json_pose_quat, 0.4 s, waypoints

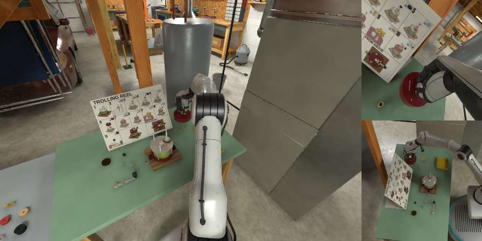R 729 -391 88, 1 0 -100, 100 5 1, 14, tips 21 49 176, 34 84 178, 9 84 178, -14 58 84, -30 58 75. Base. Camera 14 106 722, 64 -43 -64, -56 -83 0
{"arm": {"position": [0.729, -0.391, 0.088], "rotation": [0.001, 0.689, 0.725, 0.003], "gripper": 0.014, "thumb": [0.021, 0.049, 0.176], "index": [0.034, 0.084, 0.178], "middle": [0.009, 0.084, 0.178], "ring": [-0.014, 0.058, 0.084], "little": [-0.030, 0.058, 0.075]}, "base": [0.000, 0.000, 0.000]}

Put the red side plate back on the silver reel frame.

{"arm": {"position": [0.688, -0.333, 0.156], "rotation": [0.000, 0.732, 0.681, 0.000], "gripper": 0.000, "thumb": [0.023, 0.068, 0.171], "index": [0.032, 0.076, 0.175], "middle": [0.009, 0.075, 0.174], "ring": [-0.015, 0.060, 0.080], "little": [-0.030, 0.059, 0.072]}}
